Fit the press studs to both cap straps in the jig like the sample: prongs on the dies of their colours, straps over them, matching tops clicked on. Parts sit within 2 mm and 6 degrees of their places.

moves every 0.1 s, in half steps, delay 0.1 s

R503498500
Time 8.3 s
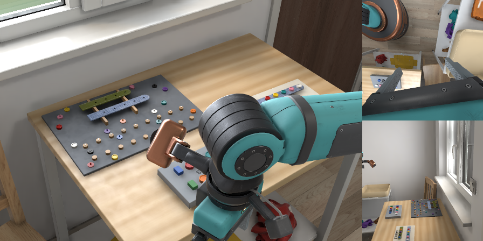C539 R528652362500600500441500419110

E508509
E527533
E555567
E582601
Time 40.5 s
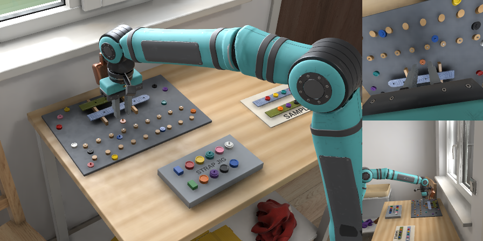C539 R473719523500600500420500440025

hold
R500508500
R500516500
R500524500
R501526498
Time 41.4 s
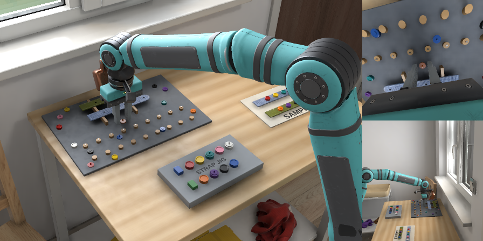C539 R473725523500600500420500440025

hold
R503498500
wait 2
R501496498500500500475
hold
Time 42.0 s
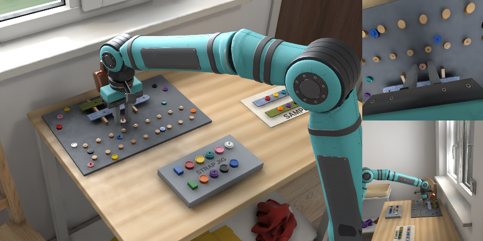C539 R473725523500600500420500440023

hold
hold
R502492501
R502482501
R504464498
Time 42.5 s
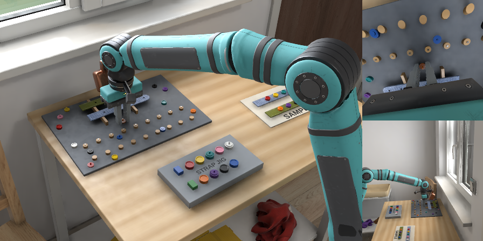C539 R473725523500600500420500440015

R506444495
R520428480
R537422460
R560428437
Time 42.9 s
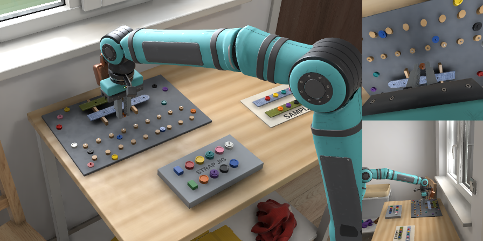C539 R475716522500600500420500440015

R578444419
R589462407
R593480402
R594490401
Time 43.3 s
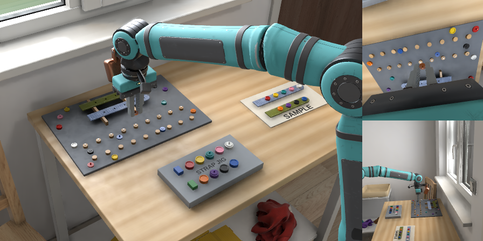C539 R487708509500600500420500440015

R597496400
R597498400
R597498400
R597498400
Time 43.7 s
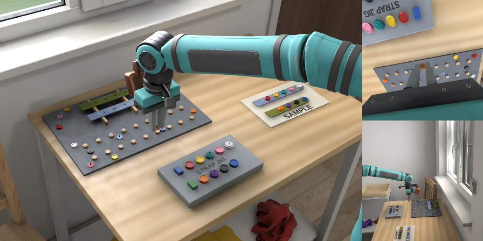C539 R501707494500600500420500440015

R596500402
R595504403
R591510406
R581516415
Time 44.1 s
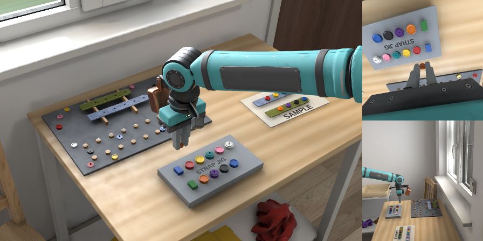C539 R519708476500600500420500440015

R567522430
R550526450
R530526470
R516520485
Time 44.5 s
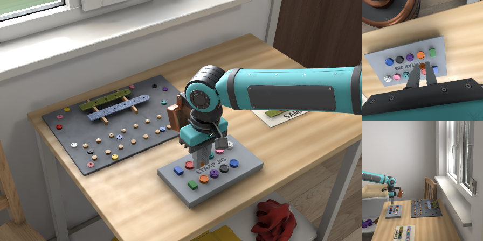C539 R529712465500600500420500440015

hold
R502504497
hold
R501498498
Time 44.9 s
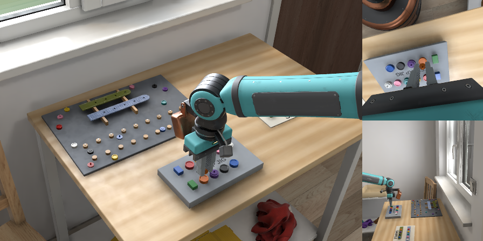C539 R530714463500600500420500440015

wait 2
R503504500
R501510498
R501520498
R500524500
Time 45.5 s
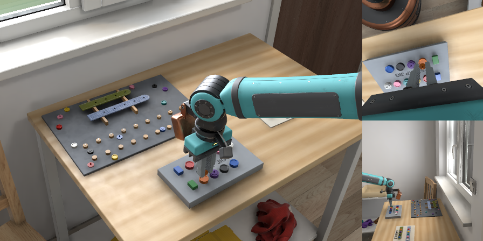C539 R530716463500600500420500440015

R502522501
R502518501
hold
hold
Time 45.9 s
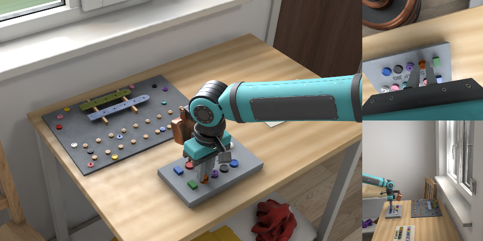C539 R530719464500600500420500440015

hold
R501498498
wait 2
R501498498502500501510
R501498498502500501507
hold
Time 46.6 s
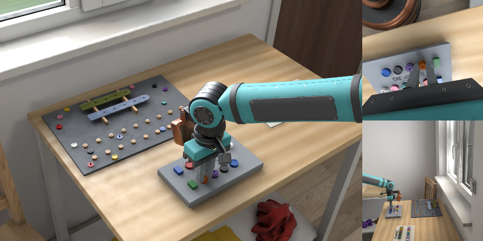C539 R530719463500600500420500440025

hold
R502492501
R503480500
R496464502
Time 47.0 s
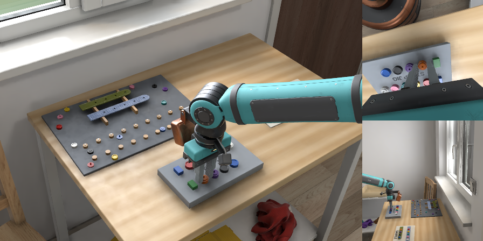C539 R530719464500600500420500440022

R484448501
R458444506498502499500
R423448512
R393462520500506500500
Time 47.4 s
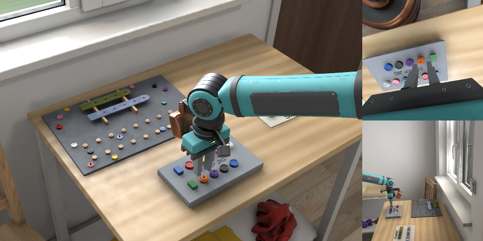C539 R526711464500600500420500441022

R373474523500508500500
R366484524500512500503
R362492525500512500500
R362496525499512502500
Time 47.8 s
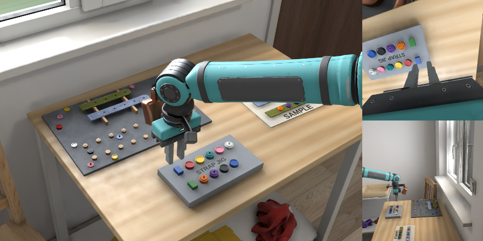C539 R506707468500600500417500445025

R362500525501512503500
R362502524501512503500
R363506525502512501500
R366516524500512500500
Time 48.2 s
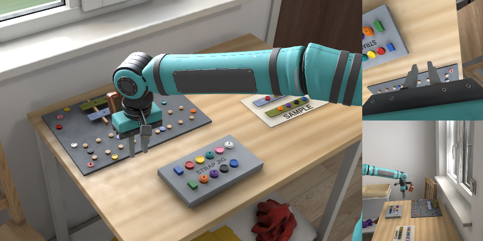C539 R482707472500600500413500451025

R373526523500512500500
R392538519499512502500
R418546516499512502500
R448546510499510502500
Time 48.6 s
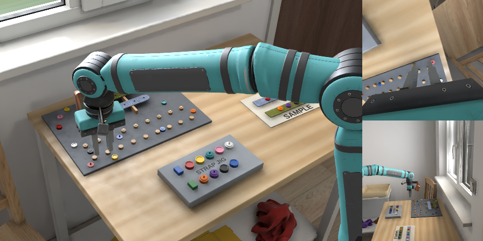C539 R461712476501600500410501457025

R473540505499510502500
R490528502
hold
hold
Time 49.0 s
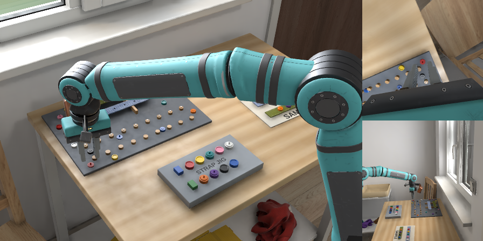C539 R456719477500600500408500461025

hold
hold
R504506502
R504516502
R504524502
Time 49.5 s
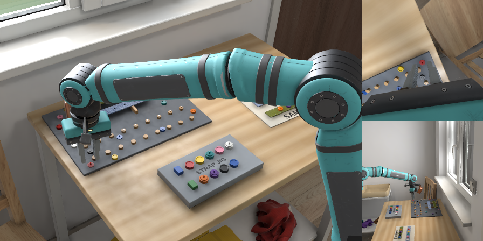C539 R456720477500600500408500461025

R502526501
R502522501
R502516501
hold
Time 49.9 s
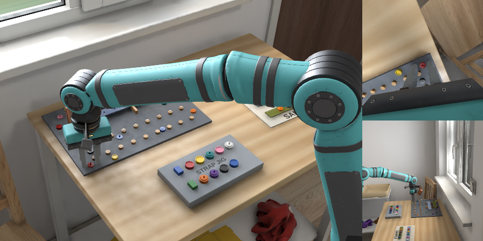C539 R456724477500600500408500461025

hold
hold
hold
R502498501502500501475
hold
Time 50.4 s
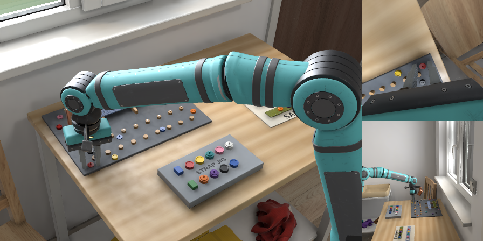C539 R456725477500600500408500461017

hold
R503498499500500500500
R503492499
R503480499
R504462500
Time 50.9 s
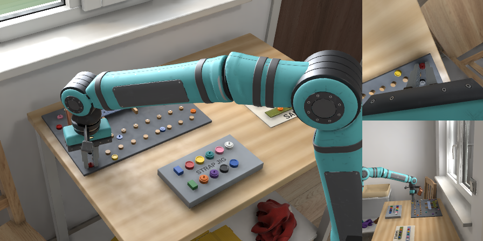C539 R456725477500600500408500461014

R511440500
R532426501
R564418498500496500500
R598428498500494500500
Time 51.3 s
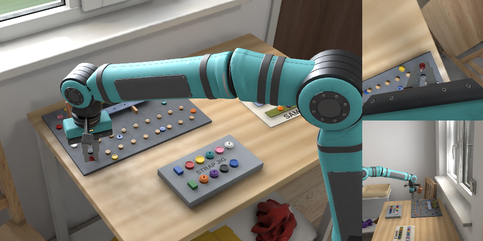C539 R459716477500600500408500461014

R625444497500490500500
R639466496500488500500
R647482496500486500500
R648494496501486498500
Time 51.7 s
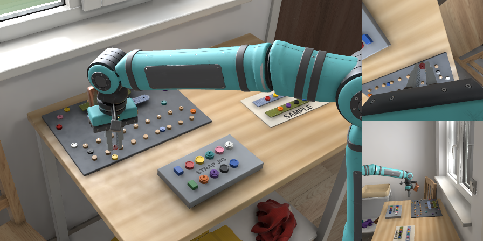C539 R479707476499600500410499456014

R649498497499486497500
R645504495501486498500
R640508495500486500500
R625516496500486500500
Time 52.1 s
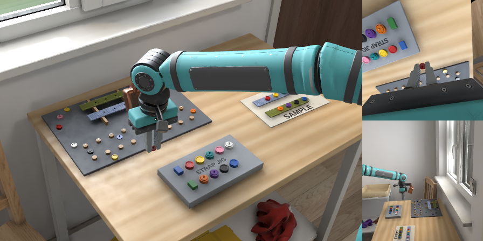C539 R500707476500600500414500450014

R605522496500486500500
R575526498501488498500
R547526498501490498500
R523520499501492498500
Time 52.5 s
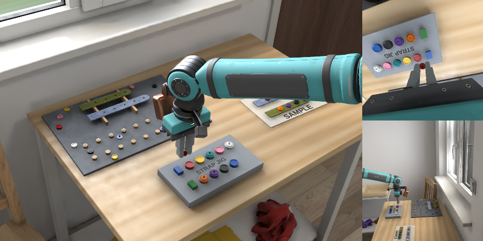C539 R520711475499600500418500442014

R511512498
hold
hold
hold
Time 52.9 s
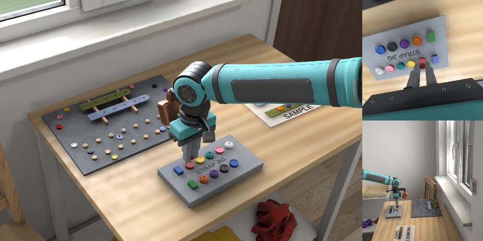C539 R522714475500600500420500440014

hold
R500506500
R500512500
R500520500
R500524500
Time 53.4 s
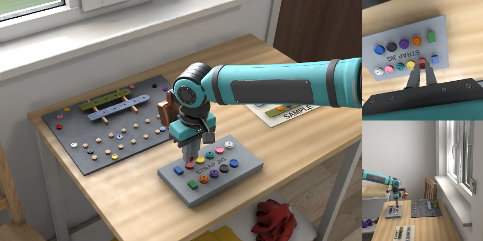C539 R521716475500600500420500440014

R501522498
R501518498
hold
hold
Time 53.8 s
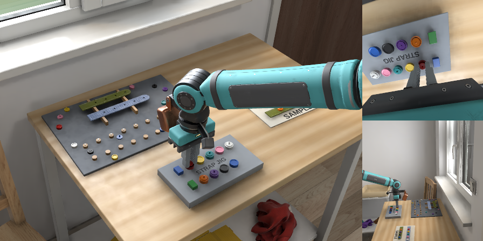C539 R521719475500600500420500440014

hold
hold
R502498501
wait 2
R502498501500500500510
R502498501500500500507
hold
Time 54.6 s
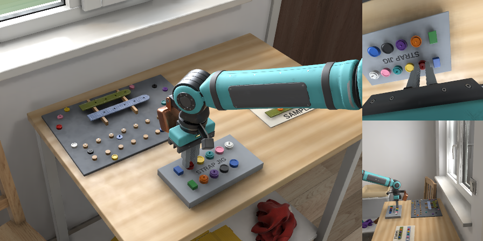C539 R521719476500600500420500440024

R501498498
R501496498
R501492498
R501484498
R500472500
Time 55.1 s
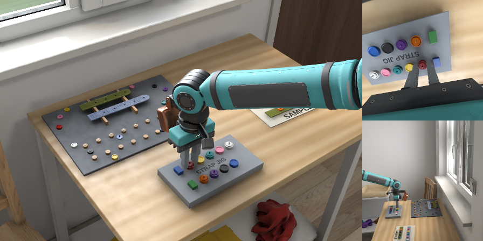C539 R521719476500600500420500440021

R498460503
R486454509500492500500
R471454518500484500500
R453460529500472500500
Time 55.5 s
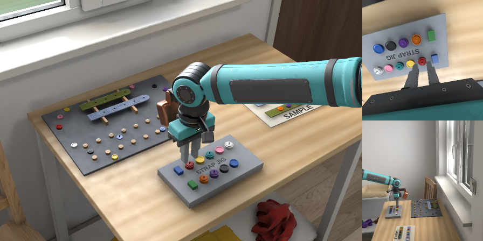C539 R520713477500600501421500439021

R443468536500462500503
R436478540500456500500
R434484539500454500500
R434490540499454501500
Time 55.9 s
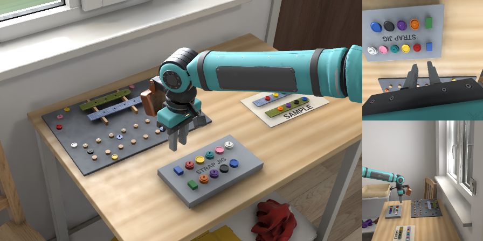C539 R510708483500600500436500423024

R432492540498454501500
R431496542500454500500
R432498542500452500500
R433500540500452500500
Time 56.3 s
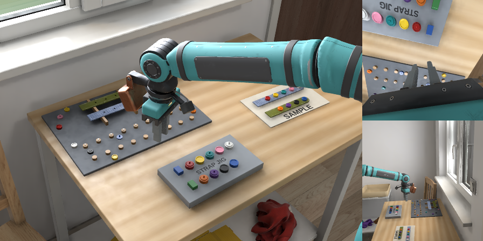C539 R499707489500600500459500409024

R434502540501454502500
R433504541501454502500
R434508542500454502500
R434514541500454500500
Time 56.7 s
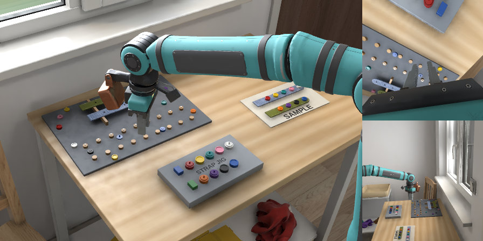C539 R487708496500600500485500401024

R436520540500454500500
R442528535500454500500
R450536529500452500500
R464540521500452500500
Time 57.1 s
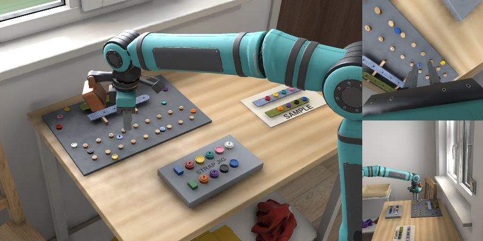C539 R478711502500600500508500400024

R477538515500454502500
R490530508500462502500
R497520503499470502500
R500512500500482500500
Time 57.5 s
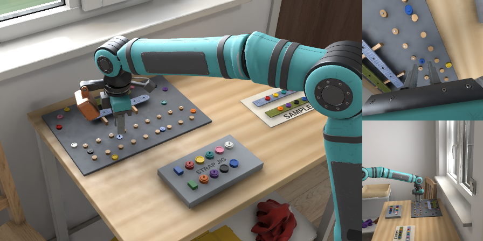C539 R473718505500600499536499407024

hold
hold
hold
hold
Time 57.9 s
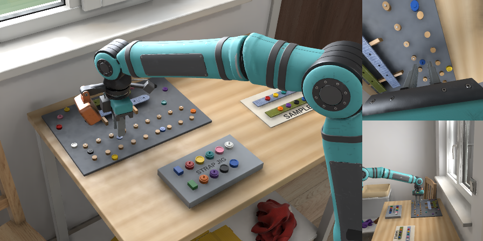C539 R472719505500600499542499409024

R502506501502496501500
R502514501502492501500
R502522501
R501526498
R501522498
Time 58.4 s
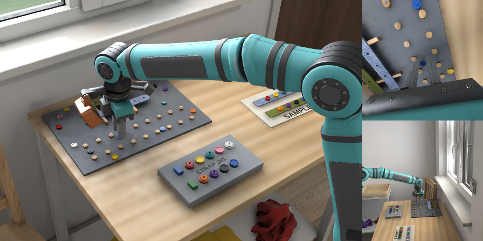C539 R472723506500600500545500411024

R503518499
hold
hold
hold
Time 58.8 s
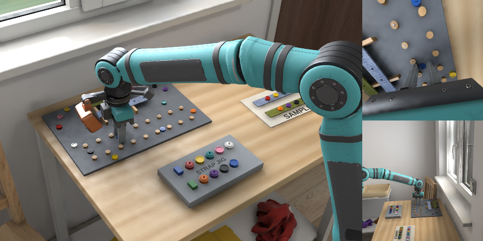C539 R473725506500600500545500411024

hold
R501498498500500500475
hold
hold
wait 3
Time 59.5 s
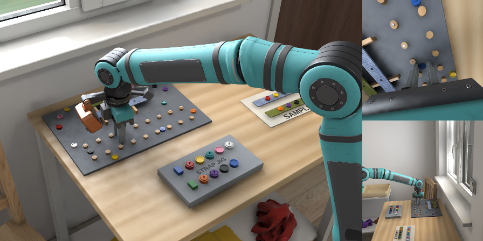C539 R472725505500600500545500411015

R502492501
R502484501
R503468499
R505454498
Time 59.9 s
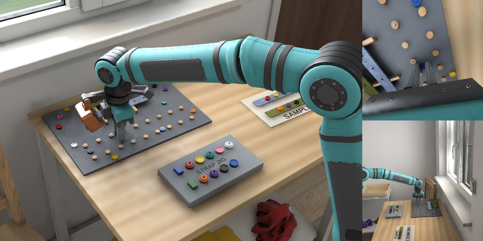C539 R472724506500600500545500411015

R516438495500504500500
R535430488500512500500
R556430481500522500500
R577440472500534500500
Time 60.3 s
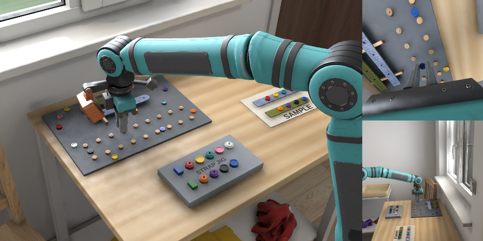C539 R477713504500600500540500408015

R592456468500542500500
R601470465498546499500
R605482465498548499500
R607490463500548500500
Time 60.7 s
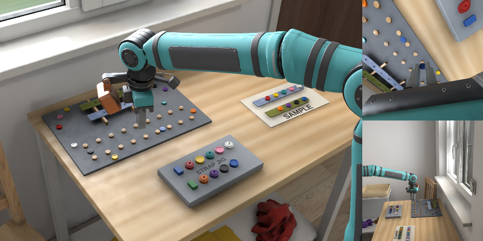C539 R490708499500600500519500402015

R607494464500548500500
R606496463500548500500
R607498464500548500500
R606498462500548500500
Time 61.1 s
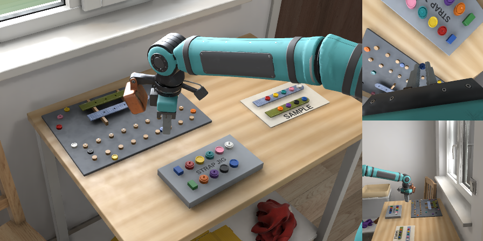C539 R510707493499600500488500401015

R606498463500548500500
R607498463500548498500
R606502463499548498500
R606504463499548498500
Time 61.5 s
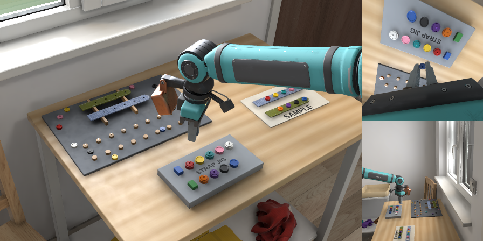C539 R525707487499600500464500407015

R604508464500548500500
R599512465500548500500
R589516469500548500500
R572522474502546499500
